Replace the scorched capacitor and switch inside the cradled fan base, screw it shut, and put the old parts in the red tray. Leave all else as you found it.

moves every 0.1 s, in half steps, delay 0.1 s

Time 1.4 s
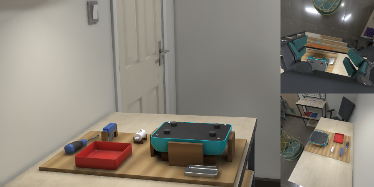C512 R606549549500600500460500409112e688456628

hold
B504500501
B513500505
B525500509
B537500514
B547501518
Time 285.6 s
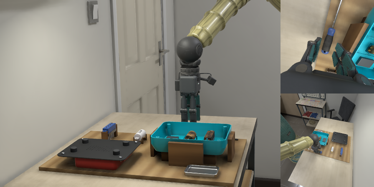C512 R536604626500600500467500405046e613489699

R502546499
R502530499
R499512498
hold
hold
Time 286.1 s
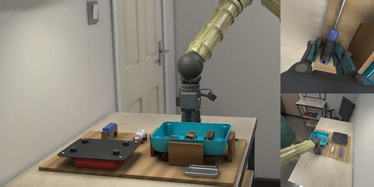C512 R536615626500600500467500406046e608493698

R502500499
R502500499500500500460
R500500500500500500460
R500500500500500500460
R500500500500500500467
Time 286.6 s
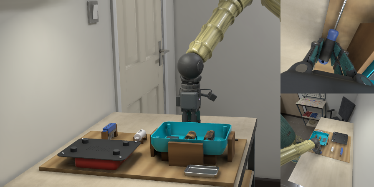C512 R536615626500600500467500406032e608493698

hold
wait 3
R499482503502502499500
R499464509504508501500
R498456526513524506500e527462485
R498460545520540510500e528448470
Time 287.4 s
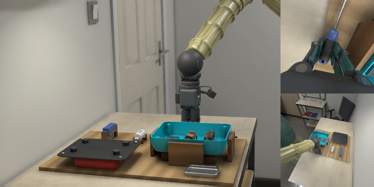C512 R536611628499600501465501406032e610490697

R498464553525548511500e526436452
R503464549526550510500e521434441
R510462543527550512500e518434433
R514462537527550512500e515436428
R518464530527550512500e508442422
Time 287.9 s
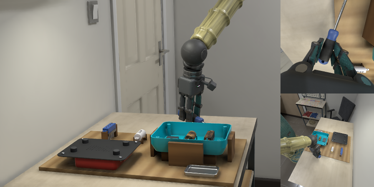C512 R536602639494598521432511428032e617474685

R520464523526550510500e505446417
R524464515526550510500e501450411
R526464508527550512500e497454406
R525466500527550512500e494460403
R525468492525550511500e491466400
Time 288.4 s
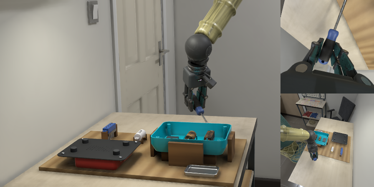C512 R542592646500588548404514475032e618460663

R525470486525550511500e487474399
R525474479525550511500e483480401
R520486470522544510500e475492409
R512500467517534507500e472500425
R502510474509518503500e474506452
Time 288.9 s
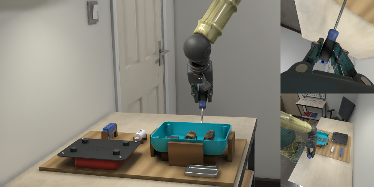C512 R549585642517576563403503522032e615454637

R499512484e483506480
Re492504496
hold
R499500498
hold
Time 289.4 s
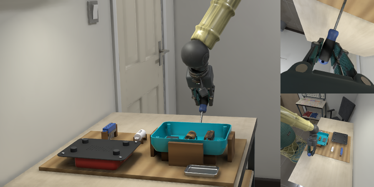C512 R549587638521573565405500530032e611455630

R500500500
hold
R498496494495500504500
R495490485487500504500
R495482477477500507500e530494553
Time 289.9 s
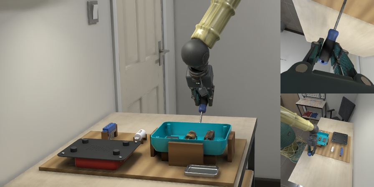C512 R549586637519575563405500530032e611455631

R491476473471500509500e540494573
R490474470466500511500e543498583
R490476468461500510500e543502589
R490478470461500510500e541508588
R491480471464500512500e536514585
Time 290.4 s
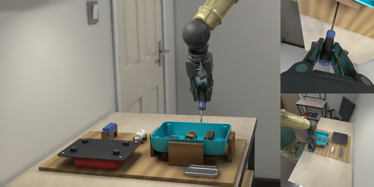C512 R547581630513590542405500530032e621453648

R490482470464502512500e533518584
R490486470464502512500e529524583
R491488471464500512500e526530582
R491490471464500512500e524534582
R491490473464500512500e523538583
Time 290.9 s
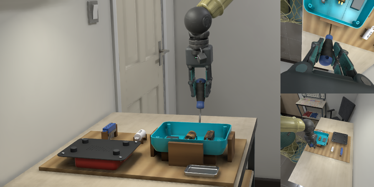C512 R544576622503600509405500530031e629458669

R493492477464500512500e523542583
R495496485468500510500e521544577
R498498492473500509500e520540567
R499500498483500506500e515528546
R499498498490500503500
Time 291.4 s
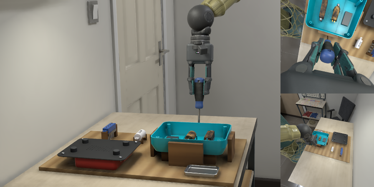C512 R543575618495598482405500530031e635468688

R498474494502500499500e506492492
R496432489515500495500e509464455
R497400484523500493500e511448429
R496390480527500493500e512446419
R498416486521500493500e506460435
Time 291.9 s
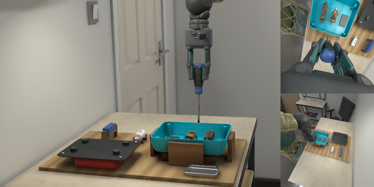C512 R542560616498600491405500530031e638463683

R498460494e500482466
R498492501502500499500e497496490
Re497500499
hold
R501498497502500499500
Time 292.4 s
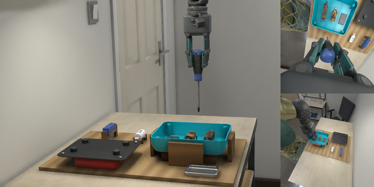C512 R542552615500600498405500530031e639458675

hold
hold
R505500484500504500500e498498492
R509502468500508500500e496492480
R512502458502508499500e497486472
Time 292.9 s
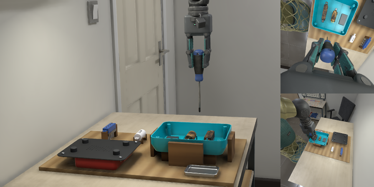C512 R542552612500600499405500532031e639457674

R513502454500506500500e497486470
R513502454500506500500e497486470
R513502456500508500500e497486470
R513504456500508500500e498488469
R513504454498508501500e498488469
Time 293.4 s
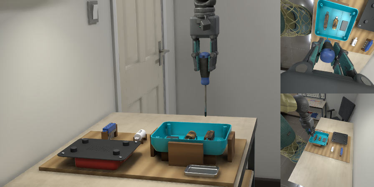C512 R545553602500600500407500538031e637453665

R512504458498508501500e497488470
R510504465500508500500e496490474
R506506479500508500500
R502508493500506500500
R500504500500504500500
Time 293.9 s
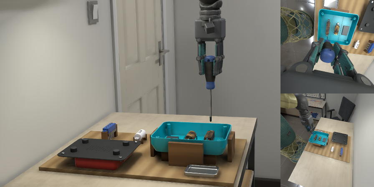C512 R548554592500600500411500545031e637450658

hold
hold
hold
hold
R503516497
R504530492
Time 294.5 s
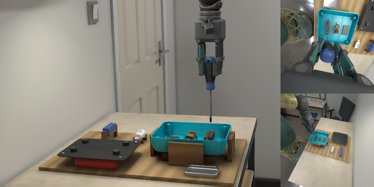C512 R548555592500600500411500546031e637450657

R502524493
hold
hold
hold
hold
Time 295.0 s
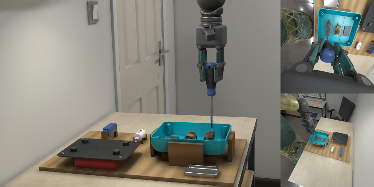C512 R549559591500600500411500546031e635450655

R499504498
R500508500
R500512500e491506505
R500512500
R500512500
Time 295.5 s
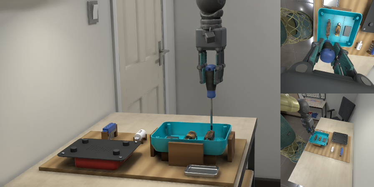C512 R548561591500600500411500546031e634450656

R502510499
R501498497
hold
R500500500
hold
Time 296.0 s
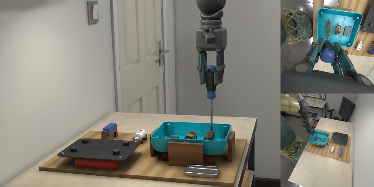C512 R548561591500600500411500546031e634451655

hold
hold
R500504500499500498500
R499506498499492498500
R499508498499452498500e476526541
R499508498499410498500e458548579
